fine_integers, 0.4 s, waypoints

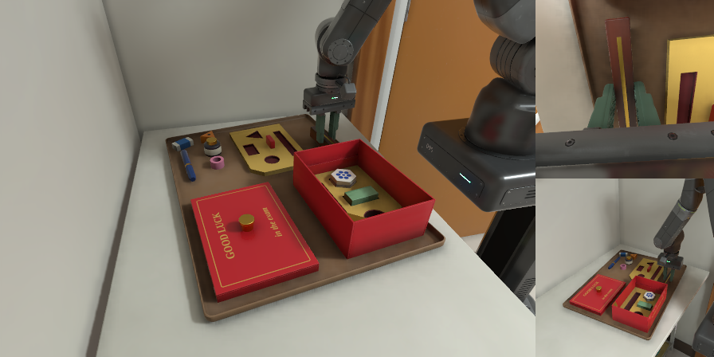R 407 -147 48, -1 0 -100, 99 16 -1, 21. Base. Camera 670 538 433, -14 -81 -58, -98 18 -2
40747,-14685,4803,-20323,-23872,27,2114,0,0,0

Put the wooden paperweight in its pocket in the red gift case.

41247,-12725,12824,-20327,-23885,16,1125,-2,1,0
